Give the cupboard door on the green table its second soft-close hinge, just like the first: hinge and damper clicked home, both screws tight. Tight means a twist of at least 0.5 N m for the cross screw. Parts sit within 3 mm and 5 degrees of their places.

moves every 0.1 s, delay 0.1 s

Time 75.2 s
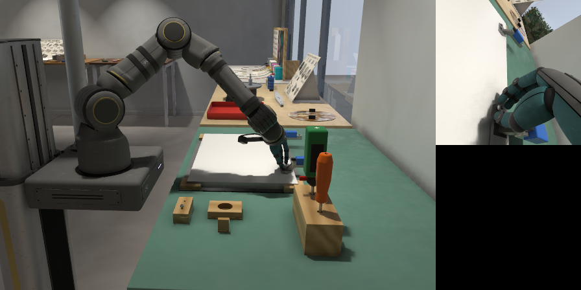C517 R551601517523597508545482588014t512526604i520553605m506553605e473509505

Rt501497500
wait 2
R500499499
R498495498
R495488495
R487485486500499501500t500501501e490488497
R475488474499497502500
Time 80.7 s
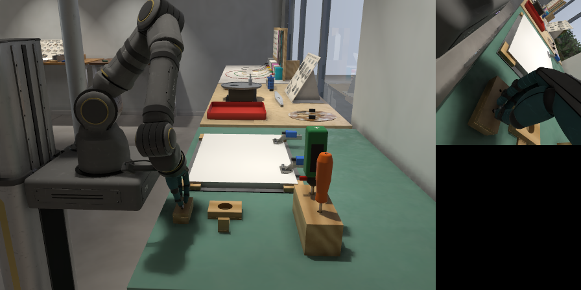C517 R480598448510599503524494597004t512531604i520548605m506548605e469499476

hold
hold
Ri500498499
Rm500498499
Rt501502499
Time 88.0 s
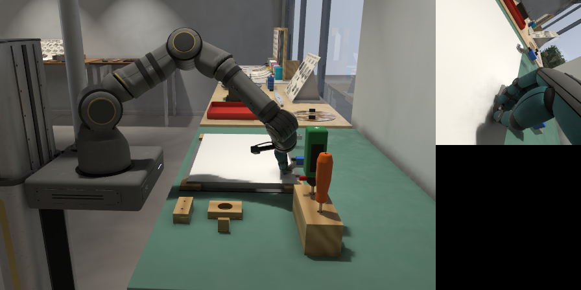C517 R550601505519597516512482598010t512528604i520551605m505551605e481516496

hold
R500499499
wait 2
R500490499t500494500i500506500m500506500
R500479498t500488500i500511500m500511500
R500468494500502501500t500484500i500516500m500516500
R500462489500505502500t500482500i500517500m500518501
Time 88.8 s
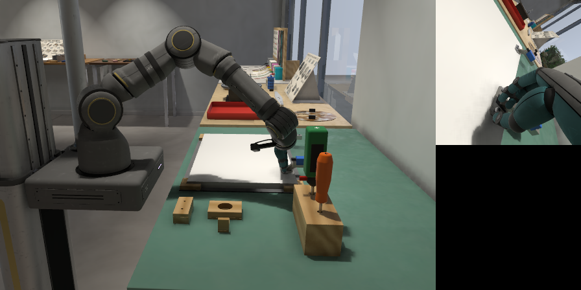C517 R550598505519597516512482598020t512523605i520556605m505556605e480514496

R500462483500511503500t500483500i500516500m500517500
R500464477500517503500
R500466474501521503500
R500468472501523504500
R500469472501523504500
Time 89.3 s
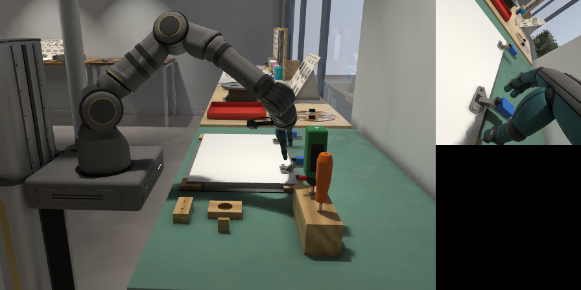C517 R550582497518598512532483593063t512502605i520577605m505578605e472503494

R501469472500523504500
R501468472500523504500e481485500
R501468472500523504500
R501469472500523504500
R501469471500523504500
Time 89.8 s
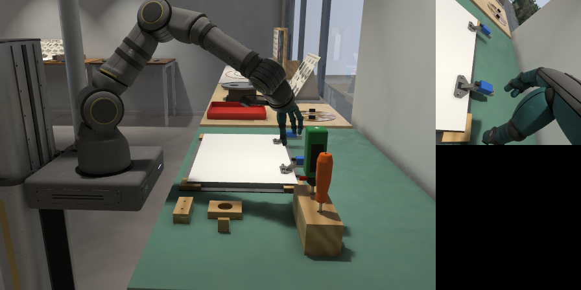C517 R550570486516599507560485578064t512501605i520577605m505578605e465497494

R501469471501523504500
R501469471501523504500
R501470470500523504500
R502473469500523504500
R504477466500523504500
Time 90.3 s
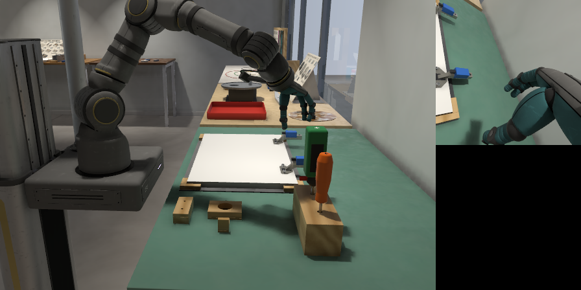C517 R550555473511599503586489550064t512501605i520577605m505578605e458493493

R505481463500523504500
R507487461500523504500
R507491460500523504500
R508495459500523504500
R508497460500523504500
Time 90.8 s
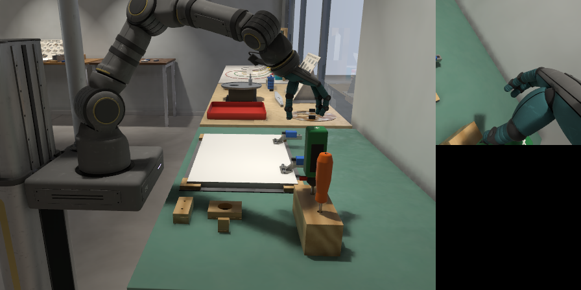C517 R552549458506600501597494522064t512501605i520577605m505578605e461494493

R508499465500520503500
R507500471500516503500
R505500481500510501500
hold
hold
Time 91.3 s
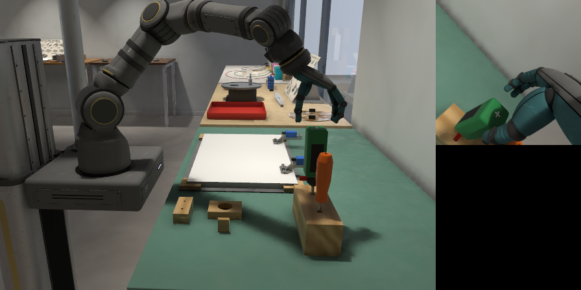C517 R555548445501600500600499495064t512501605i520577605m505578605e468499493

hold
hold
R500508500
R499516500
R499521500
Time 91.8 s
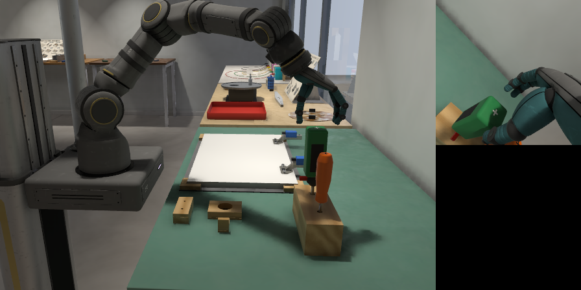C517 R555551444501600500600499493064t512501605i520577605m505578605e468500493

R500520500
R500519499
R500517499500500501500
R500512499
hold
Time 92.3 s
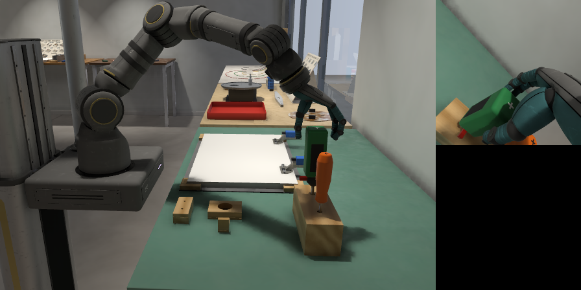C517 R555558444501600500600499494064t512501605i520577605m505578605e469501493

R500502499
hold
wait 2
Rt500504500i500495500m500495500
hold
Rt500504500i500495500m500495500
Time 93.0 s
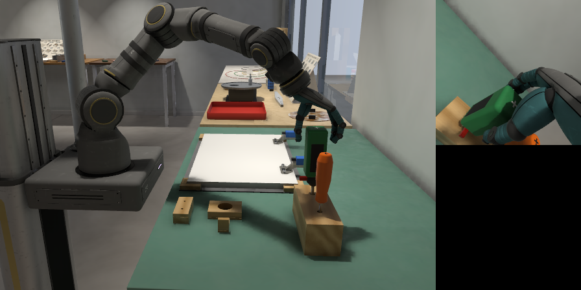C517 R555559444500600500600500494060t512503605i520575605m505576605e470501493

Rt500504500i500495500m500495500
Rt500504500i500495500m500495500
Rt500504500i500495500m500495500
Rt500504500i500495500m500495500
Rt500504500i500495500m500496500
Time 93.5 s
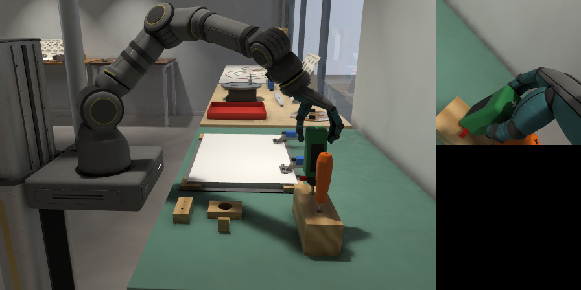C517 R555559444500600500600500494047t512508605i520567605m505568605e470501493

Rt500504500i500495500m500495500
Rt500504500i499500500m500496500
Rt500504500i500501500m500496500
Rt501505500i500497500m500499500
Rt501515498i499491499m500494499
Rt502525494i499487497m500489496
Rt502527493i499486497m500487496
Rt502528492i499485496m500486495
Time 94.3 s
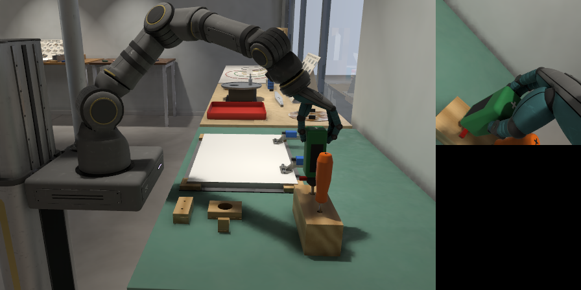C517 R555559444500600500600500494037t513514605i520563605m505563605e470501493

hold
Ri498485497
Rm499486496
hold
R500498500
R500489500
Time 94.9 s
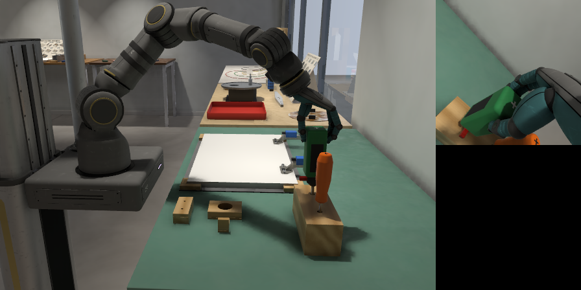C517 R555559444500600500600500494036t512514605i520563605m505563605e470501493

R500478499
R500462499
R500451502
R499449513
R498455528
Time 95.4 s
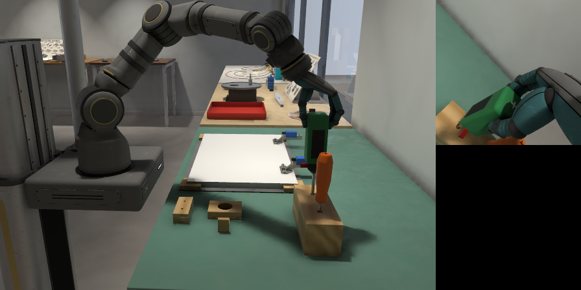C517 R555549444500600500600500494036t512514605i520563606m505563605e469500493

R497470545
R497484558
R497494565
R497498567
R497499567
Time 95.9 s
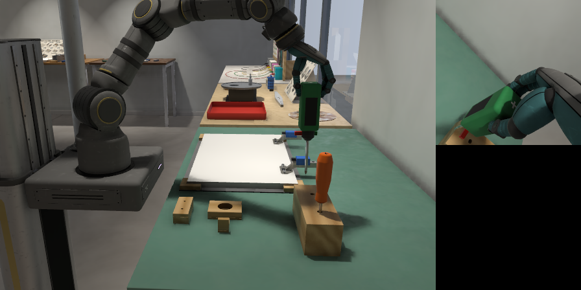C517 R554537466501600500600499493036t512514605i520563606m505563605e458497504

R497499567
R496499567
R496499567
R496499567
R497500566e488512524
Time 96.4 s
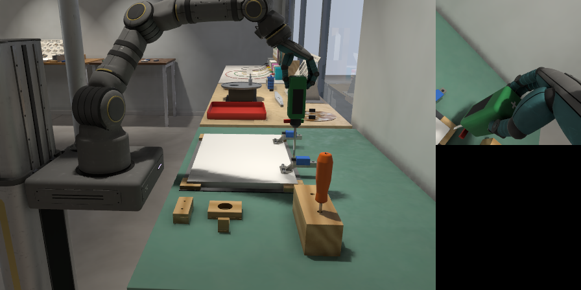C517 R553537492500600500600500493036t512514605i520563606m505563605e452500515

R497504562500500501500e490513521
R497510554
R498517536
R499522518
R500521505
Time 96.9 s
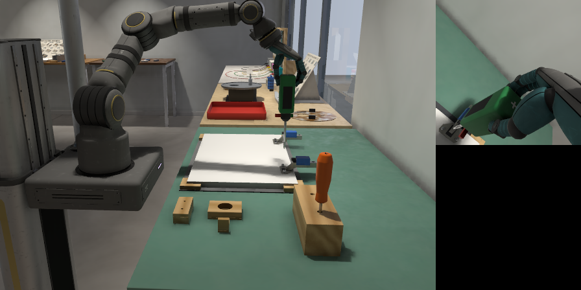C517 R551540517500600499600500493036t512514605i520563606m505563605e448505524

R500516499
R500511499
R500509499
R500508499
R500508498
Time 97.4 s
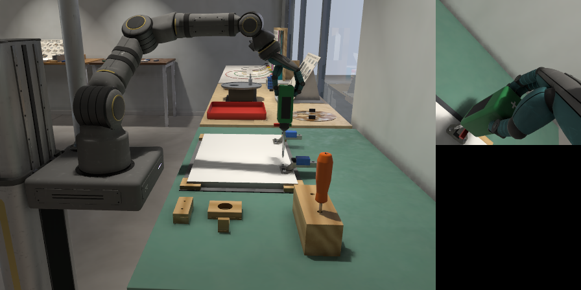C517 R551548519500600500600500493036t512514605i520563606m505563605e447507526

hold
hold
R500499499
hold
hold
R501500499500501500500t504527492
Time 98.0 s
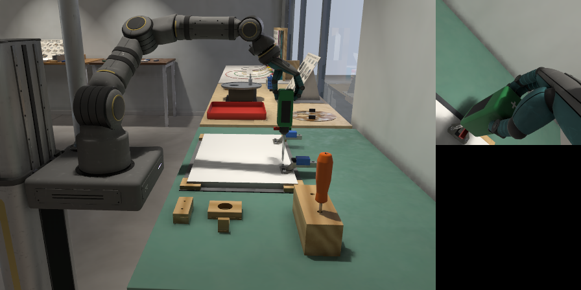C517 R551550519500600500600500493036t512514605i520563606m505563605e447507526

R501502498501502500500
R501503498
R501503498
R500503499
R500502499
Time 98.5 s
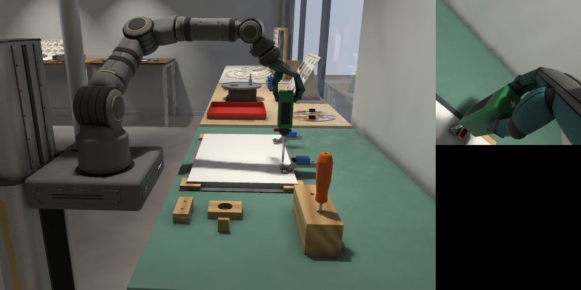C517 R552552518500600500600500492036t514514604i520563606m505562605e448508527

R500502499
R500501499t501527492
R500501499
R500501499
hold
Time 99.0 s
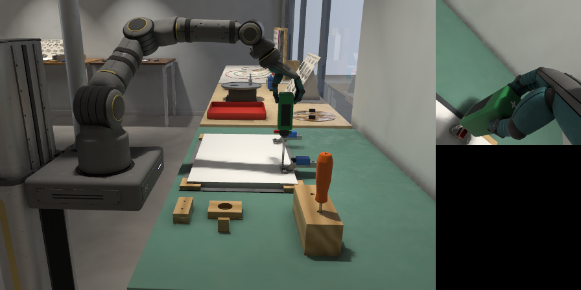C517 R552553519500600501600500492036t513514604i520563606m505562605e448508527

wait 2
R500501498
R500502498
R500504499
R500505499
R500506499
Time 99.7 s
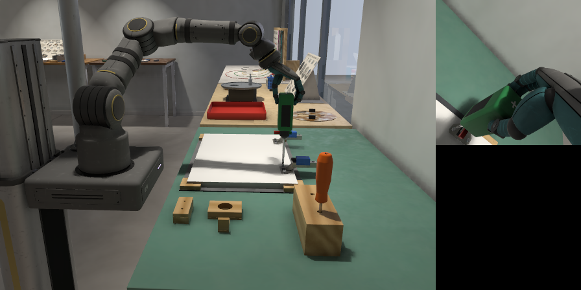C517 R552553518500600501600500492036t513514604i520563606m505562605e448509527

R500506499
hold
hold
R500506499
hold
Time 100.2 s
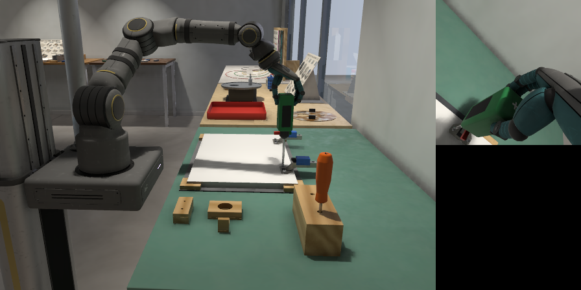C517 R551554518500600501600500492036t509513604i520561605m505563605e448509527

hold
Rt512528493i498488497m499485495
Rt516528493i498489497m499484495
hold
Rt518529493m498484495
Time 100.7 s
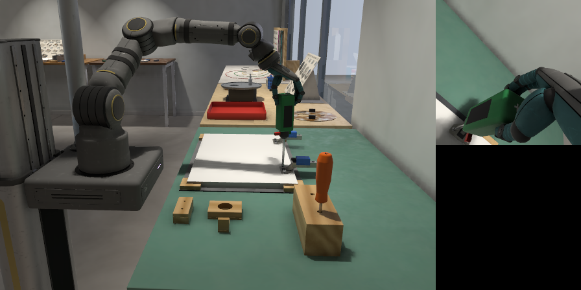C517 R551554519501600501600500493035t503514603i521559605m507563605e447508527

Rt519529493
R501505498t520529493m497484495
hold
Rt519530492
hold
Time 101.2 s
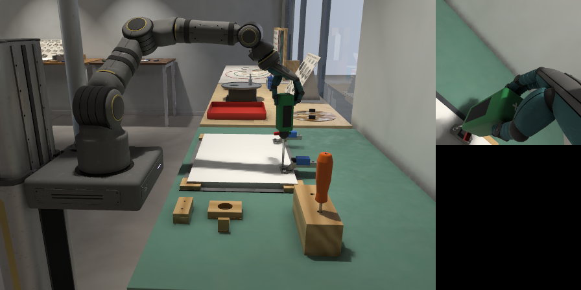C517 R551554519500600501600500493036t508513604i521560605m506563604e447508527

hold
hold
hold
hold
R500505498t515530491m498485495
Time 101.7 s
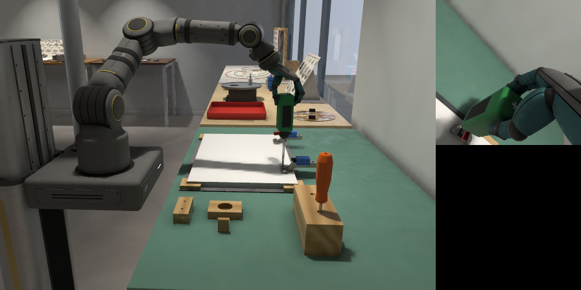C517 R551554519500600501600500493036t510513604i521560605m506563604e448508527

hold
hold
R500506498
hold
Rt513529492i497486497m499486496
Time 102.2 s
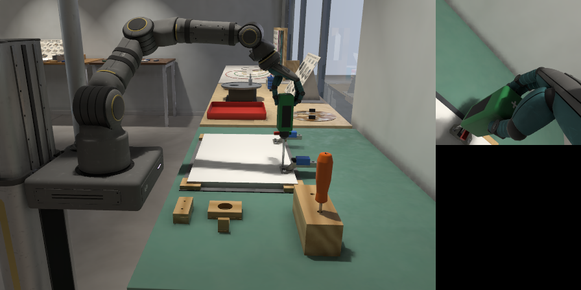C517 R552554519500600501600500493036t513513604i521561605m505563604e448508527

hold
hold
hold
hold
hold
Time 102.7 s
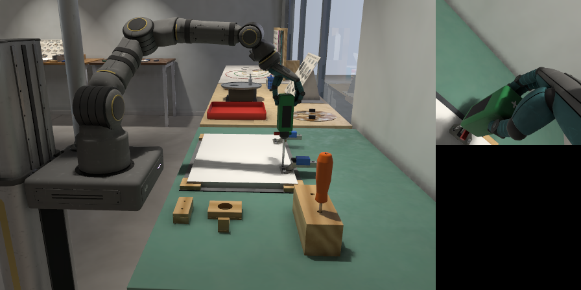C517 R552554519500600501600500493036t513513604i520562605m505563605e448508527

hold
hold
hold
hold
hold
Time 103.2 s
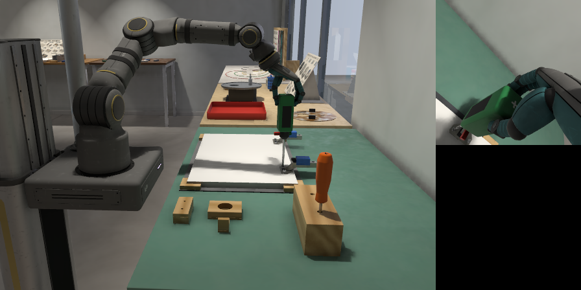C517 R552554519500600501600500493036t513513604i520562605m505563605e448508527

hold
hold
hold
hold
hold
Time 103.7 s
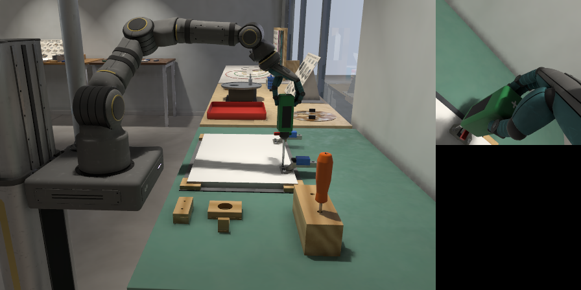C517 R552555519500600500600500493036t513513604i520562605m505563605e448508527

R500506499
hold
hold
hold
hold
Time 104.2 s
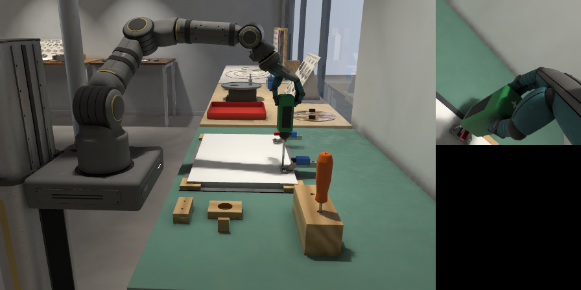C517 R552555519500600501600500493036t513514604i520562605m505563605e448508527

hold
hold
hold
hold
hold
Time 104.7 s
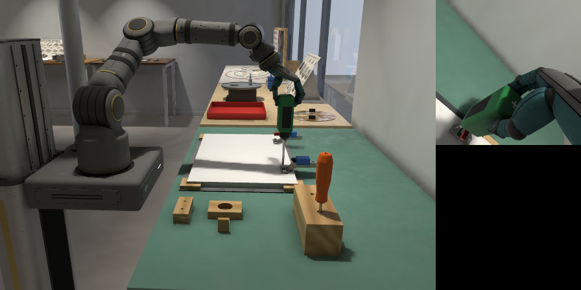C517 R552555518500600500600500493036t513513604i520562605m505563605e448508527

hold
hold
hold
hold
hold
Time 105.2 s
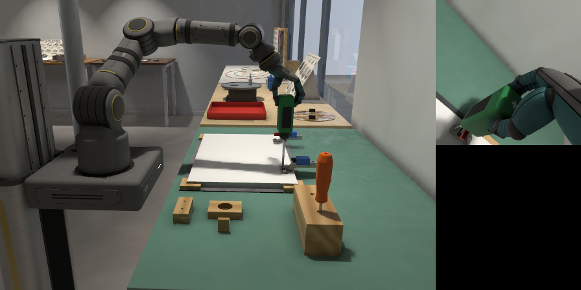C517 R552555518500600500600500493036t513513604i520562605m505563605e448508527

hold
hold
Rt514529492m498484495
R500505498
Rt515528492i498488497m498485495
R500503498500498501500t514523495i498490498m498487497
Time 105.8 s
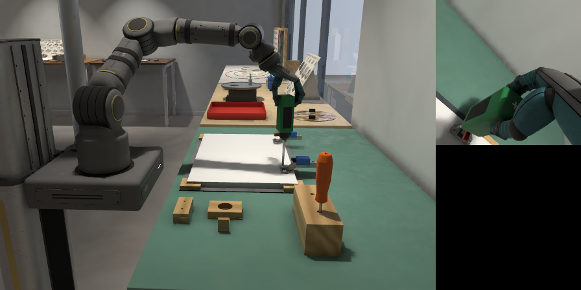C517 R552555519500600500600500494036t510513604i520561605m505564605e448508527

R500501498500492501500t513520496i498491498m498489497
R500499498500487500500t512518497i498492499m499490498
R500497498500485500500t511517498i499493499m499491498
R500496498500487500500t509516498m500492498
R500496499500490500500t507515498i499493498
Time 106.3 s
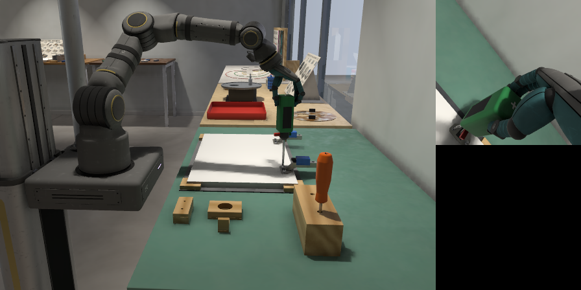C517 R551555518500600500599500510037t514513605i520562606m504563605e448505523

R500496499500492500500m500493498
R500496499500493500500t504514497m500494498
R500496499501494500500t502514498
R500496499501495500500t501513498
Rt500513498
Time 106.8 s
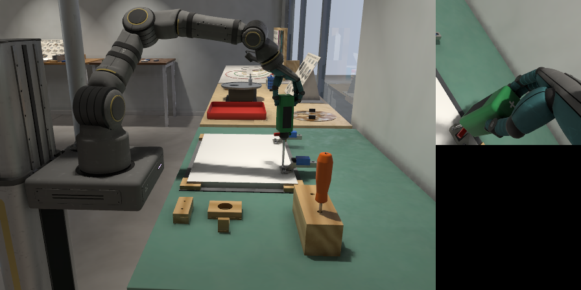C517 R552554519499600500598501522037t517513605i519563605m505562605e449502520

R500498499500498500500
R500499499
Rt498513498i500493499
hold
hold
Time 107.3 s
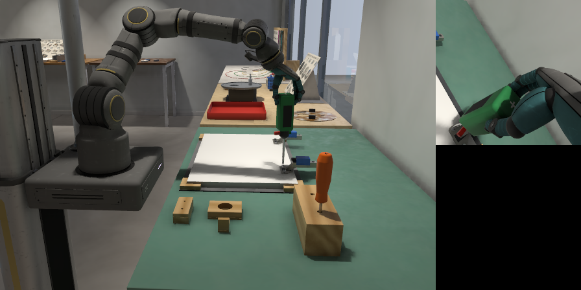C517 R552554519499600500597500525037t516513605i520563605m505562605e450502519

R500492499t498516497i500491498m500493498
R500486498500501500500t499524494i499487497m500489496
R499484492500504500500t500529492i499485497m500487496
R499487485500509500500m500486496e497498499
R498491479500515500500
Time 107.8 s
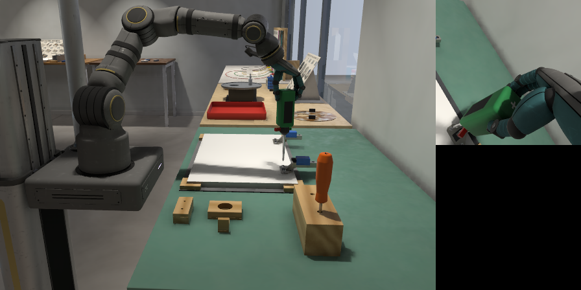C517 R551550517499600500598501520036t514513605i520562605m505562605e449501519

R498495475500519500500i498485496m499486495
R498497475500521500500
R499499477500519500500
R499500483500513500500
R500501490500507500500
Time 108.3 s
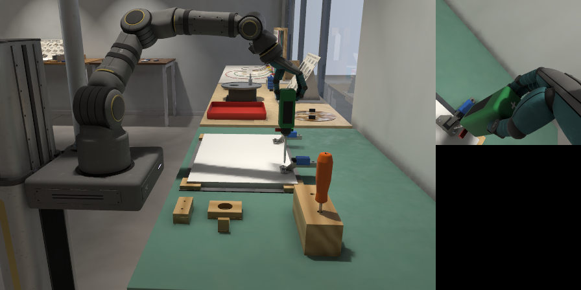C517 R551549508499600500600501495036t513513605i520562605m504562605e448503522

R500502495
R500503498
hold
hold
Rt500529492
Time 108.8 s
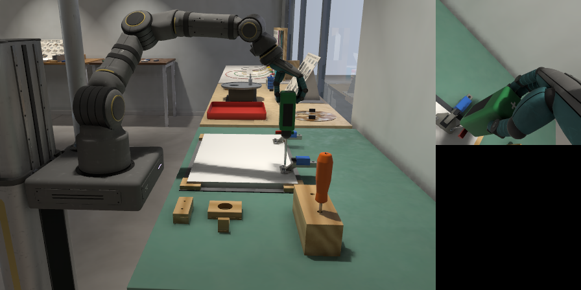C517 R551550507500600500600501491036t513513605i520562605m504562605e448504523

hold
hold
R500501498500499500500
R501503498500497501500
R501504498
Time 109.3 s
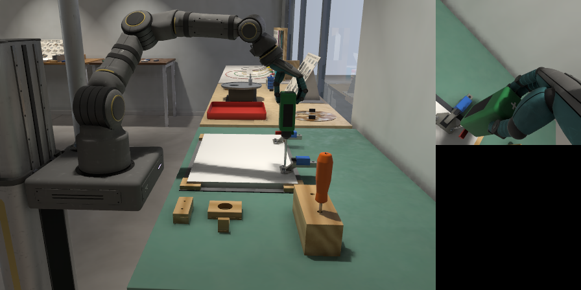C517 R551550507499600500600501492036t512513605i520562605m504562605e448504523

R501503498
R500503499
R500502499
R500502499
R500501499
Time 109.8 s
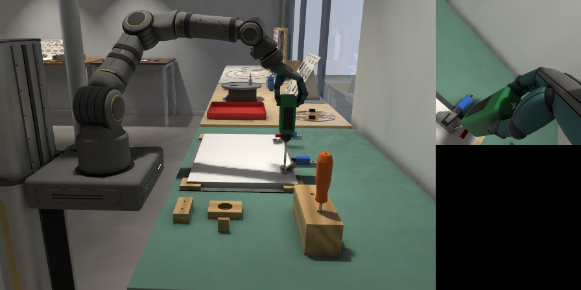C517 R551553506499600500600501494036t512513605i520562605m504562605e449504522

R500501499
R500501499
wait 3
R500500499
R500502499
R500504499
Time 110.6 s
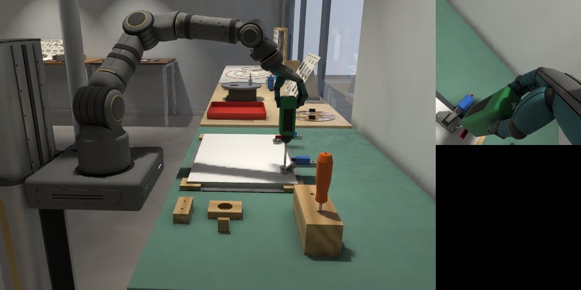C517 R551553506499600500600501494036t512513605i520562605m504562605e449504522

R500505499
R500506499
R500506499
R500506499
hold
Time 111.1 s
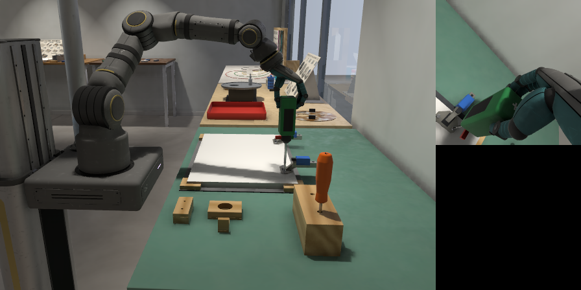C517 R551554506499600500600501494036t510513604i520561605m504562605e449504522

hold
Rt508529492i499487497
hold
R500505498t514529493i498489498m499484495
R500505498
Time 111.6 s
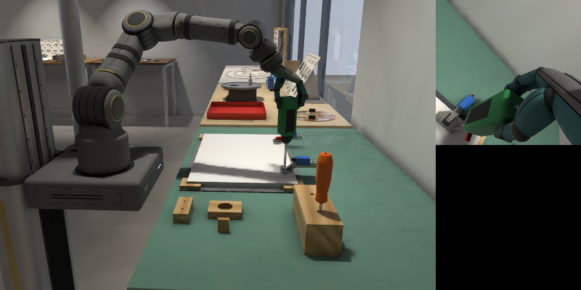C517 R551554507499600500600501495035t502513603i521559605m506563605e449504522

Rt518530493
hold
Rt519530492
R501506498
Rt518531491i498489497
